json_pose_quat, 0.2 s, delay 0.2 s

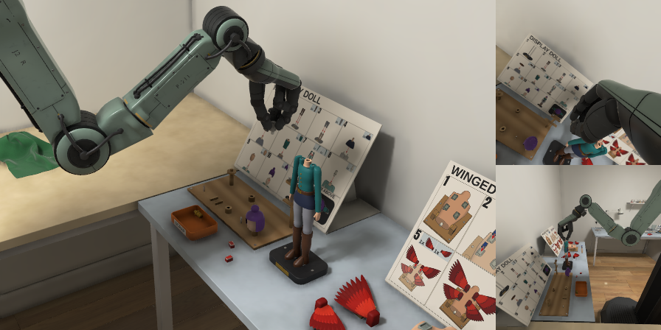R 638 -23 1063, 4 -1 -100, 99 11 4, 1, tips 20 44 148, 31 65 150, 8 65 149, -13 51 68. Camera 33 -1038 1590, 42 77 -47, 89 -46 2
{"arm": {"position": [0.638, -0.023, 1.063], "rotation": [0.017, 0.666, 0.746, 0.009], "gripper": 0.001, "thumb": [0.020, 0.044, 0.148], "index": [0.031, 0.065, 0.150], "middle": [0.008, 0.065, 0.149], "ring": [-0.013, 0.051, 0.068]}}

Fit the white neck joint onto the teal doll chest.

{"arm": {"position": [0.658, -0.112, 1.073], "rotation": [0.026, 0.665, 0.746, 0.008], "gripper": 0.000, "thumb": [0.021, 0.050, 0.146], "index": [0.030, 0.061, 0.149], "middle": [0.008, 0.062, 0.148], "ring": [-0.013, 0.050, 0.069]}}
